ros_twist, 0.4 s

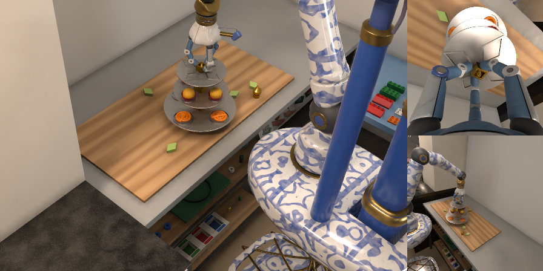R 489 32 207, 0 2 -100, -10 100 2, 19, tips 0 -15 145, 17 9 145, -17 9 145. Base. Camera -419 944 1188, 50 -51 -71, -69 -72 4

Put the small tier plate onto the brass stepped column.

twist: {linear: {x: -0.001, y: -0.001, z: -0.020}, angular: {x: 0.00, y: 0.00, z: 0.00}}
gripper: {position: 0.005}
thumb: {thumb_x: 0.000, thumb_y: -0.029, thumb_z: 0.015}
index: {index_x: 0.062, index_y: 0.016, index_z: 0.037}
middle: {middle_x: -0.063, middle_y: 0.017, middle_z: 0.035}
cmd_vel: {linear: {x: 0.000, y: 0.000}, angular: {z: 0.000}}
